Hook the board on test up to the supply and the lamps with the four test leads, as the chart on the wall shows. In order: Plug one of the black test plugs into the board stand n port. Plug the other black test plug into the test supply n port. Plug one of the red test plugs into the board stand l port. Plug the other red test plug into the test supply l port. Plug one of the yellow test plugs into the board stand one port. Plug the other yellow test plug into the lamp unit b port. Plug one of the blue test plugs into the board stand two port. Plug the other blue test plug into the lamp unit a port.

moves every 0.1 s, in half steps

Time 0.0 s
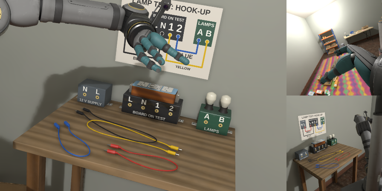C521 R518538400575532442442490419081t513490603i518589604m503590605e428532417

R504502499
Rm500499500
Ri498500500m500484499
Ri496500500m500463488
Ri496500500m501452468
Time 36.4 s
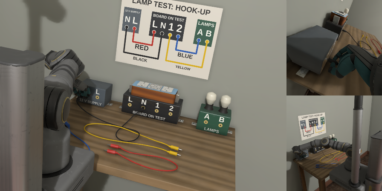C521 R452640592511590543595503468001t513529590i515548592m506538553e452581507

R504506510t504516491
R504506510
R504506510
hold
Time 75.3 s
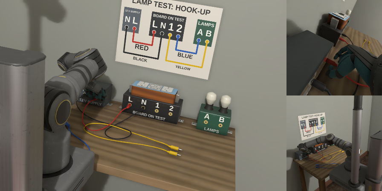C521 R467638588508591541596504473015t514519591i514557592m506536558e470576504

R498450475m499500504
R498452477
R500466483
hold
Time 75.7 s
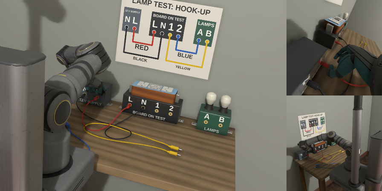C521 R466631584508591541596504473014t514521591i514558592m505536562e473570501

hold
hold
hold
R510484485500504500500
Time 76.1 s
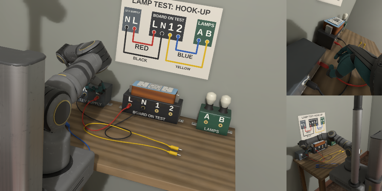C521 R466630584508591541596504473014t514521591i514558592m505536562e473569501

R523466469500510500500e513482490
R546456447500524500500
R567460432500538500500
R587474418500548500500
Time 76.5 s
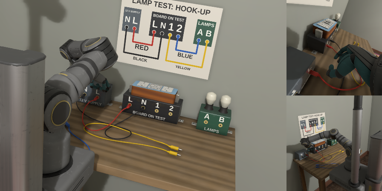C521 R473624576513591540592504461014t514521591i514558592m505536562e478565498

R599484410501554499500
R606492403500558497500
R609498400500560497500
R612500400500560497500e536474460
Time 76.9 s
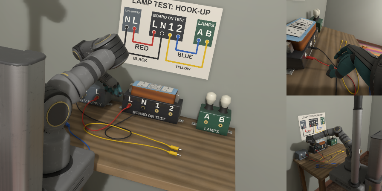C521 R489622562525590535576503436014t514521591i514558592m505536562e486561491

R612502400500560497500e533474459
R612502400501560499500e532476458
R610502401501560499500
R610502401500560497500e523478461
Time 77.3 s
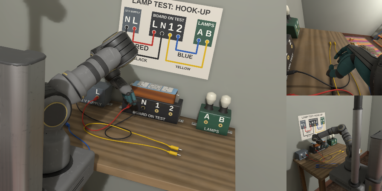C521 R506622546536589526553504415014t514521591i514558592m505536562e492557483

R612502403500560497500e519480462
R612504403500560497500
R610508404500560497500
R607524407499560499500
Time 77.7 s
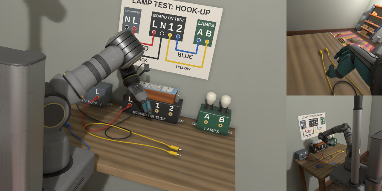C521 R523622531544589514523503403014t514521591i514558592m505536562e497554476

R603542414499558499500
R589560431499554499500
R574570450500548497500
R557568470500536497500
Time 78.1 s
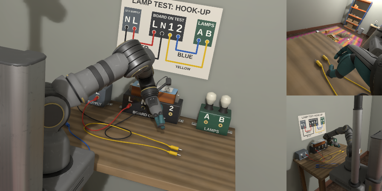C521 R537631520547589500494503400014t514521591i514558592m505536562e502560474

R543558484500526497500
R526540492
hold
hold
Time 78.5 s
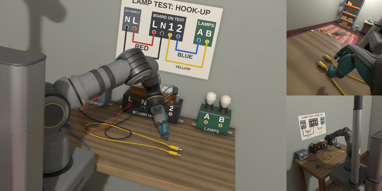C521 R541637518547588496486503401014t514521591i514558592m505536562e504566476

hold
hold
R513522502
R521540502501502501500
R527556502
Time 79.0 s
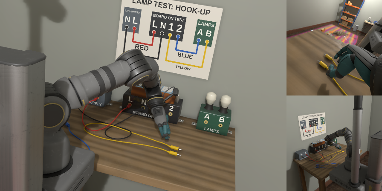C521 R542639518547588496486503401014t514521591i514558592m505536562e504568477

R524560502
R520552500500502500500
R514542500500502500500
R508530500
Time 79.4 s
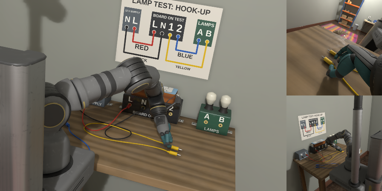C521 R545647518547588495484503401014t514521591i514558592m505536562e504574479

R504522501
R503514500
R504510499
R509506497
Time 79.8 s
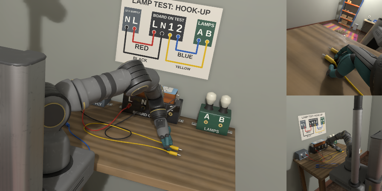C521 R545649518547588495484503401014t514521591i514558592m505536562e505575480

R513504496
R514504495
R514504495i500501500
hold
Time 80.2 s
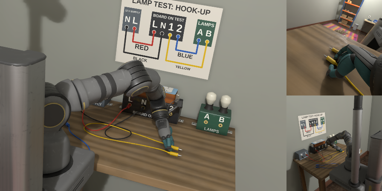C521 R547649517547588495484503401013t514521591i514557591m505536562e505575479

R507504499
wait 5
R503506500
hold
hold
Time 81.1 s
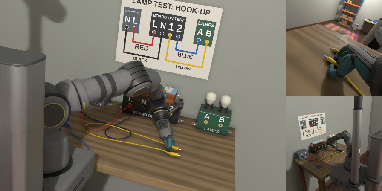C521 R548649517547588495484503401014t514521591i514558591m505536562e505576479

hold
R504506501t500505500i500496501
hold
Ri500496501
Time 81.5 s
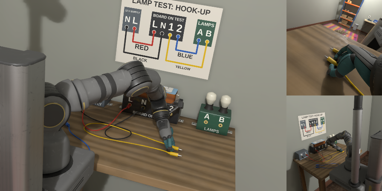C521 R548649517547588495484503401010t514524591i514556591m505536562e505576479

Ri500495500
Ri501495500
Rt501501499i501495500
Rt500502499i500495500
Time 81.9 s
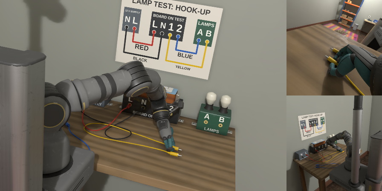C521 R548649517547588495484503401005t514527591i515551591m505536562e505576479

Rt500502500i500495500
Rt500499500i500499500
Rt501502498i501497498m500500499
Rt501505497i501495497m500500497
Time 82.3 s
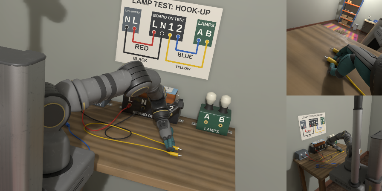C521 R548649517547588495484503401004t515526590i515549591m505536562e505576479

hold
R501504501t500504499i500496499m500500497
Rt500502500i500498500m501500497
hold
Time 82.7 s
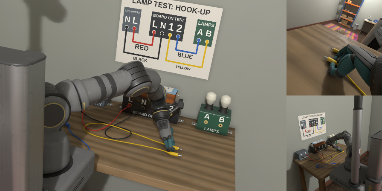C521 R548650517547588495484503401003t515527590i515548591m505536558e505576479

R501490501500498500500t501505498i501496498m500500497
R500468506501494501500t501509496i501493496
R497446511500482500500t501508497i501493497m500500498
R493436518500468500500t500504498i501496498m500501498
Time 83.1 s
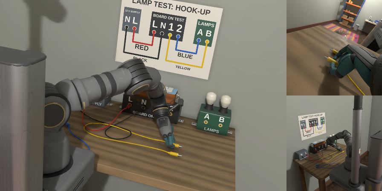C521 R548647518547588496486503401002t515528590i515548591m505536555e505573478

R485436528500454500500
R481438538500442500500
R475442552500432500500t501506498i501494497m500501499
R469452566500426500500t501507497
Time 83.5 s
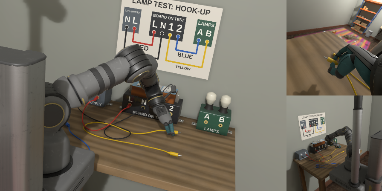C521 R545636524546588510515504401003t514528590i516548591m505537554e503562475

R465464576500422500500t501508497i501492496
R459480584501420501500t501507497i501494496
R456492590501420501500t501504499i501496498e484476498
R456504593501418501500
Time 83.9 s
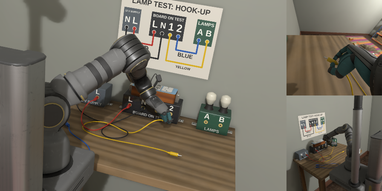C521 R538631536538588528554504416003t514528590i515548591m505538553e500556474

R459512593500420500500t501505498i501495498
R463522589500422500500t501506497i501494497
R469530583501426501500t501508497i501493496
R479534576501432501500t501509496i501492495
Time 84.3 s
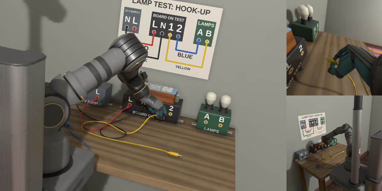C521 R532633551523588541584503445003t515528590i515548591m505538553e499556474

R488534568503442500500t501510496i502491495
R496530559503454500500t501510495i502490494
R502524545503468500500
R505516528t502511495i502488494
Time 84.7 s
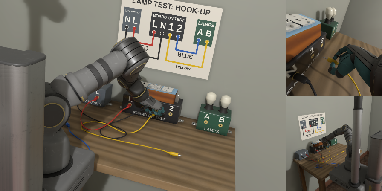C521 R530637561511588546595504470002t514529590i517548591m505538553e500559476

R504510513500490500500
R504506504t502508497i501492496
Rt501505498i501495497m500500499
hold
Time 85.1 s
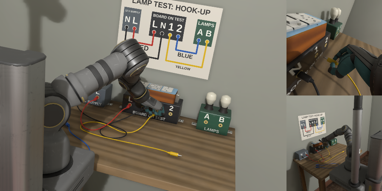C521 R530638563509588546597504475002t514528590i515548592m505538553e500560476

hold
Rt501505498
hold
hold
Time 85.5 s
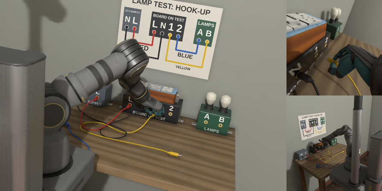C521 R530638563509588546597504475003t514528590i515548592m505538552e501560476

hold
hold
R504508510499502501500
R505514520496502501500
R508516526493504501500
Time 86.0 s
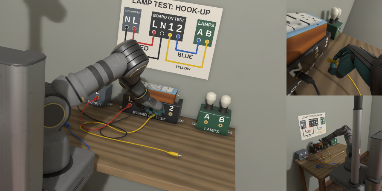C521 R530639563509588546597504474003t514528590i515548591m505538552e500561477

R507514524491504503500
R505508520
R504506516
R505502514
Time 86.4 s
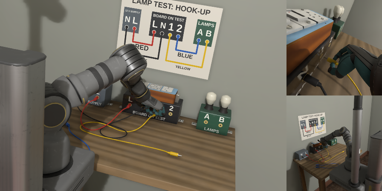C521 R531640567509590542596504472003t514528590i515548591m505538552e499565481

R505502511
R504502510
R504502507
hold
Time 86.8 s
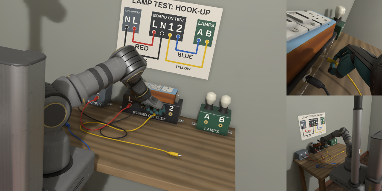C521 R531640569509590542596504472003t514528590i515548591m505538552e499566482

hold
hold
hold
hold
R501502501499498499500t502507497i502493496m500500501
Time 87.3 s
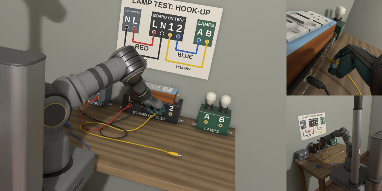C521 R531640569509590542596504472003t514528590i515548591m505538552e499566483

R503502503i502492496
R503502506
hold
Rt502509496i501490494
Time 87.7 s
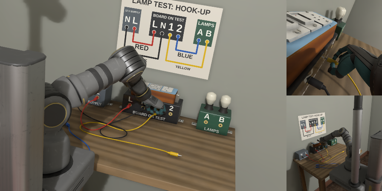C521 R532640569509590542596503473002t515528590i517548592m505538553e499566483

R500502506t502511495i501489493
R501502507t502513494i500487491
R500502511t502514493i500486490
R503502511t503516492i503485490
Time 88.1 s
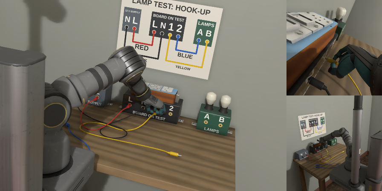C521 R532640570509590542596503473002t514529590i516547591m505538553e499567483

R503502514i503484489
R501502516t504516492
R501500516
R501500516
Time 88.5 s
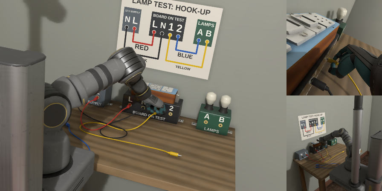C521 R532640571509591541596503472002t513529590i515548591m505538553e498568484

R503502517
R501504516
R503506517
R501508516
